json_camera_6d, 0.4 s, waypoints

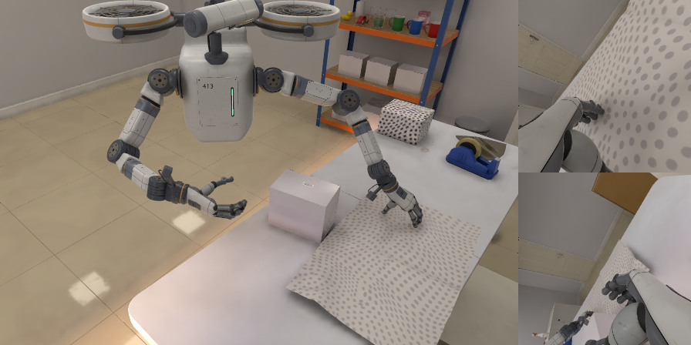R -67 55 1114, 88 -32 34, 46 78 -43, 70, tips 15 5 124, 21 89 125, 4 89 125, -13 90 122, -28 92 108. L 522 168 1434, 14 68 72, -82 -33 48, 96, tips 15 13 123, 22 -106 124, 4 -106 125, -13 -107 122, -28 -103 103. Camera 1694, 2 -82 -57
{"right": {"position": [-0.067, 0.055, 1.114], "rotation": [0.129, -0.536, -0.834, 0.456, 0.779, -0.431], "gripper": 0.070, "thumb": [0.015, 0.005, 0.124], "index": [0.021, 0.089, 0.125], "middle": [0.004, 0.089, 0.125], "ring": [-0.013, 0.090, 0.122], "little": [-0.028, 0.092, 0.108]}, "left": {"position": [0.522, 0.168, 1.434], "rotation": [-0.562, 0.652, -0.510, -0.815, -0.330, 0.476], "gripper": 0.096, "thumb": [0.015, 0.013, 0.123], "index": [0.022, -0.106, 0.124], "middle": [0.004, -0.106, 0.125], "ring": [-0.013, -0.107, 0.122], "little": [-0.028, -0.103, 0.103]}}

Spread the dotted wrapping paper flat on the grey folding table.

{"right": {"position": [-0.043, 0.004, 1.132], "rotation": [0.161, -0.705, -0.690, 0.656, 0.599, -0.459], "gripper": 0.070, "thumb": [0.015, 0.005, 0.124], "index": [0.021, 0.089, 0.125], "middle": [0.004, 0.089, 0.125], "ring": [-0.013, 0.089, 0.121], "little": [-0.028, 0.092, 0.108]}, "left": {"position": [0.540, 0.149, 1.461], "rotation": [-0.554, 0.674, -0.489, -0.818, -0.332, 0.470], "gripper": 0.096, "thumb": [0.015, 0.013, 0.123], "index": [0.021, -0.098, 0.125], "middle": [0.004, -0.106, 0.125], "ring": [-0.013, -0.106, 0.122], "little": [-0.028, -0.104, 0.102]}}
